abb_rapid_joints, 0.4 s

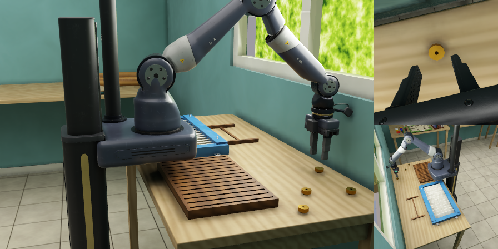R joints 13 59 74 0 47 -18, 569 -116 41, 0 0 -100, 7 -100 0, 46. Torso joints 576. Base. Camera -185 -1174 448, 27 93 -24, 96 -28 0
MoveAbsJ [13.0,59.3,74.2,0.4,46.5,-17.6], vmax, fine, tool0;
g_MoveTo 45.6;
Set_torso [576.1];
Set_base [0.0,0.0,0.0];

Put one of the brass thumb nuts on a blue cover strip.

MoveAbsJ [13.4,59.6,73.8,0.2,46.1,-17.2], vmax, fine, tool0;
